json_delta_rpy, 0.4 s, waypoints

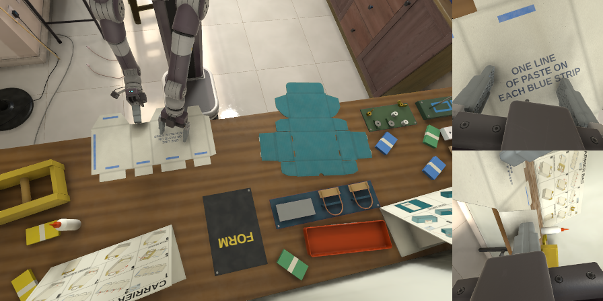R 503 -252 31, 99 -1 -17, 17 0 99, 0. L 588 -113 17, 37 -21 -91, -49 -87 0, 94. Base. Camera 980 -34 907, -30 14 -94, 20 98 8

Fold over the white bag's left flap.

{"right": {"position": {"x": -45.1, "y": -1.1, "z": -2.0}, "rotation": {"roll": 0.3, "pitch": 0.1, "yaw": 0.0}, "grip": 0.01}, "left": {"position": {"x": 0.0, "y": 0.0, "z": -4.0}}, "base": {"forward": 0.1, "left": -0.2, "turn_left": 0.0}}
